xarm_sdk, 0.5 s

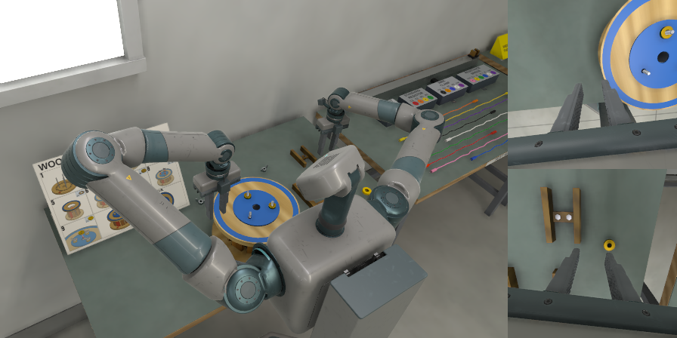R 575 -517 922, -1 1 -100, -12 -99 -1, 45. L 377 122 1098, 0 0 -100, 4 -100 0, 34. Base. Camera -363 559 2115, 57 -43 -69, -54 -84 8
right.set_servo_cartesian([574.8, -516.9, 921.9, -179.4, 0.6, -6.7])
right.set_gripper_position(302)
left.set_servo_cartesian([376.7, 122.2, 1098.2, -180.0, 0.0, 2.3])
left.set_gripper_position(224)
base.move(0.0, 0.0, 0.0)

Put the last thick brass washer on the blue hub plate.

right.set_servo_cartesian([581.1, -554.0, 880.9, -179.7, 0.0, -7.6])
left.set_servo_cartesian([376.6, 122.4, 1098.1, -179.9, 0.1, 2.3])
base.move(-0.1, 0.0, 0.0)
